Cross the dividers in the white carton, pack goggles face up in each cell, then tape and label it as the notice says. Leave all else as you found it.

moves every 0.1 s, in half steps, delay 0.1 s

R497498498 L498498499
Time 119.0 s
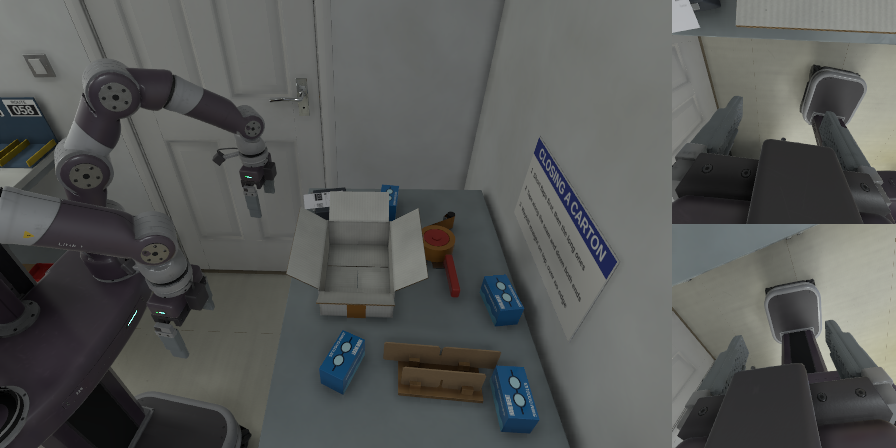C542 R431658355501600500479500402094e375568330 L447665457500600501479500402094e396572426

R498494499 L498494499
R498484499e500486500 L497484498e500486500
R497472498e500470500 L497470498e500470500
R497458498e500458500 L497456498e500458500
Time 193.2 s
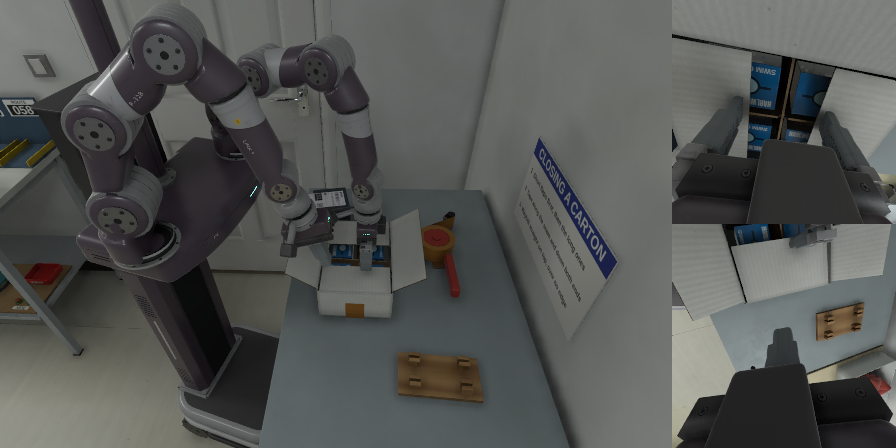C542 R494658398537593504593464494000e443544392 L516694435500600500491500400093e495571445

R474458530514494460500
R429508536515492494500
R403554543519490525500
R396574548522488540500
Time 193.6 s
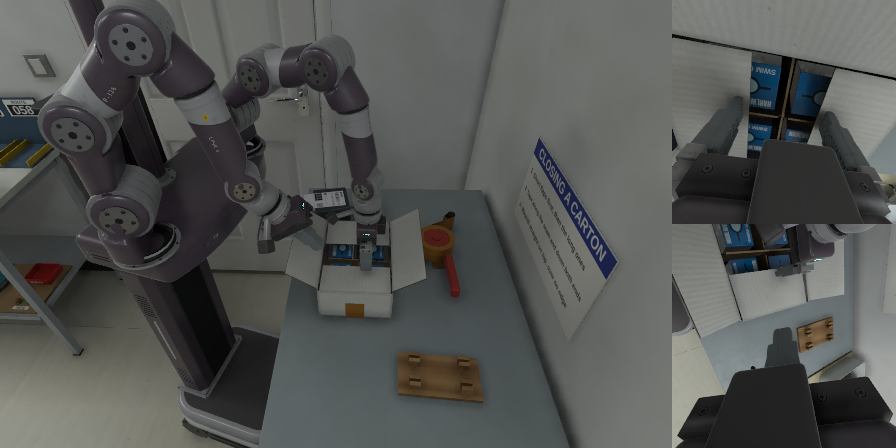C542 R486654405552584515585448494000e433540392 L516694435500600500491500400093e495571445

R398582550527488547500
R399586548528492552500
R410592544526496551500
R429598539523500546500
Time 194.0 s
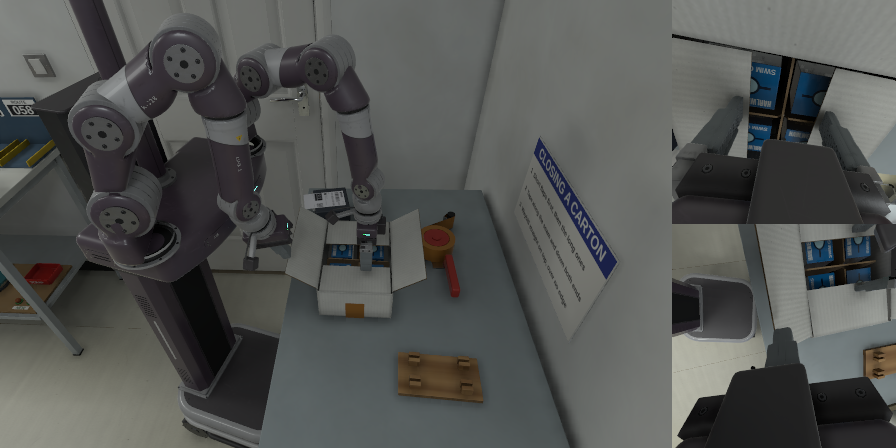C542 R466671415521592533598480493000e447547394 L516694435500600500491500400093e495571445

R459596534517502534500
R488586531509502517500
R510554523504500505500
R527504511
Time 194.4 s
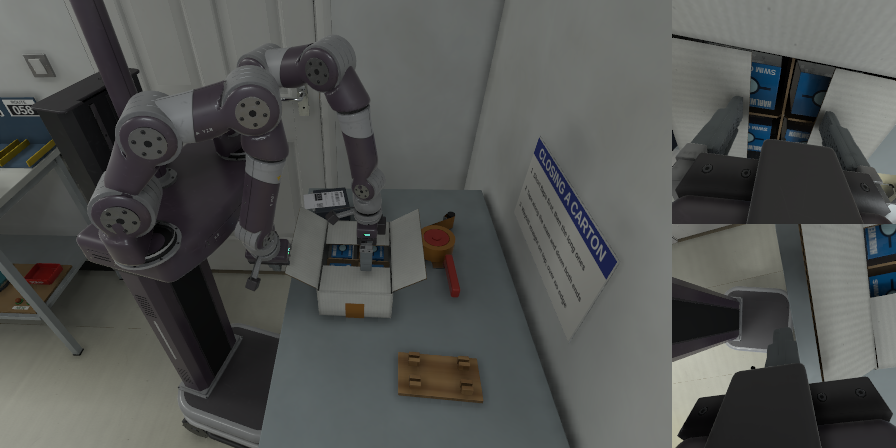C542 R460690422504590542600500491000e466568398 L516694435500600500491500400093e495571445

R537464498
R541448494
R542450495
R549454495
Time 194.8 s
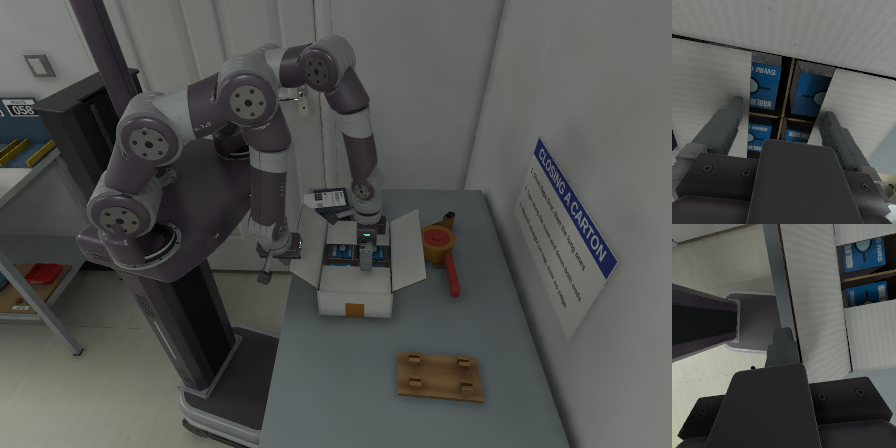C542 R467683422504590542600500491000e465563398 L516694435500600500491500400093e495571445

R558462494
R563474494
R566486493
R568500494500500500500
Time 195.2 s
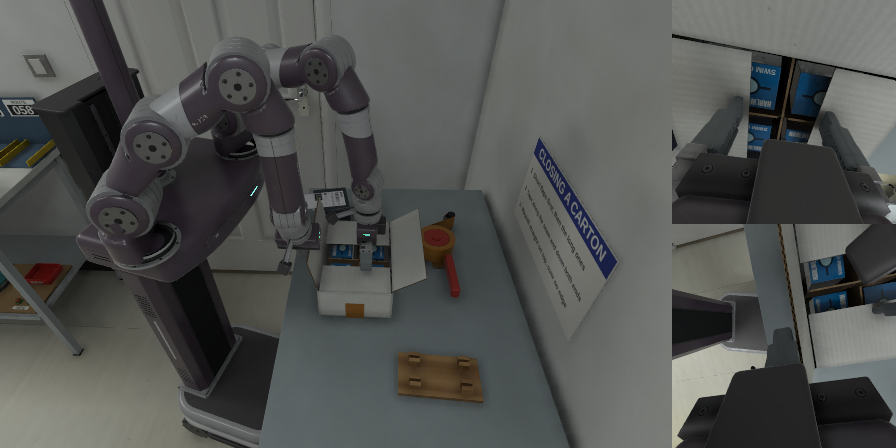C542 R479676421504591542600500492000e464556395 L516694435500600500491500400093e495571445

R568512494
R562526495
R552536495
R541544496
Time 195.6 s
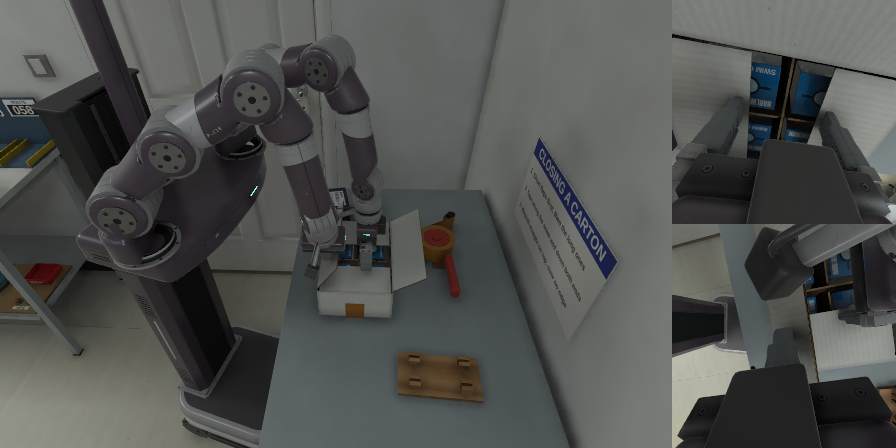C542 R493679420503591542600500492000e469560394 L516694435500600500491500400093e495571445

R531550496
R521552499
R511544499
R506524499
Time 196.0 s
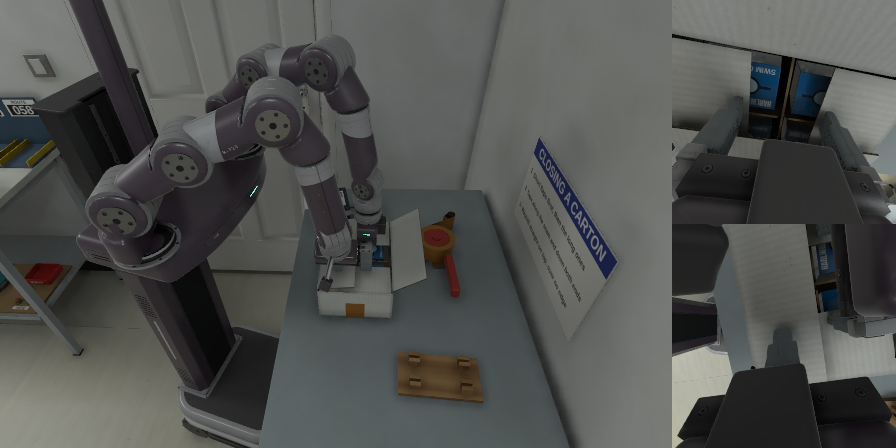C542 R498689420503590543600500492000e475570393 L516694435500600500491500400093e495571445

hold
hold
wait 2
R503508500
R503506500
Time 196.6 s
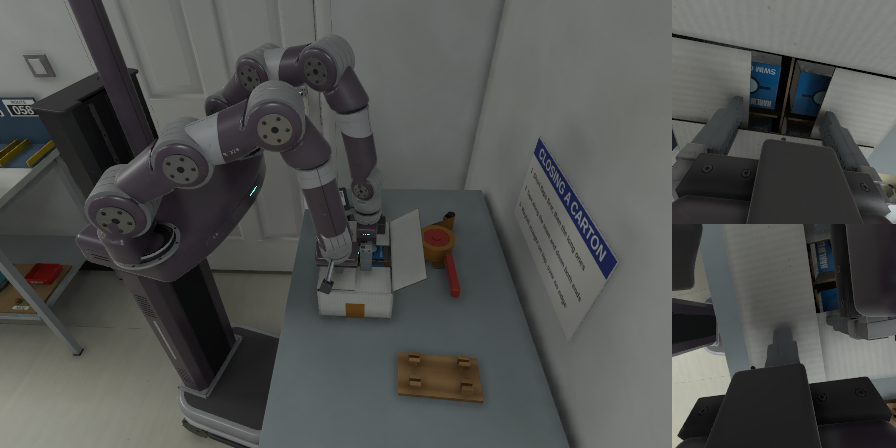C542 R499690420503590543600500492000e476572393 L516694435501600500491500400093e495571445

hold
hold
hold
L499476507
R501504498 L503444515500500500496
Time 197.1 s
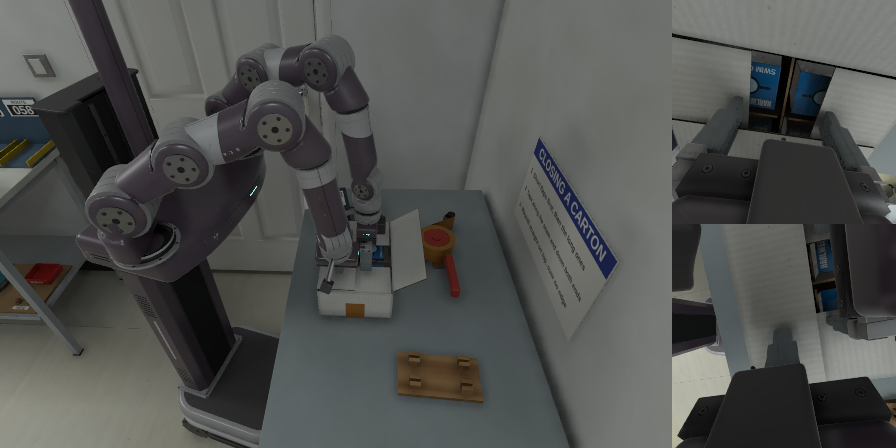C542 R499690420503590543600500492000e476572393 L516694435501600500491500400093e495571445

L515412514497500500500
R500506500 L529394508493500502474
L550390504490500503500
L568396504489500501464
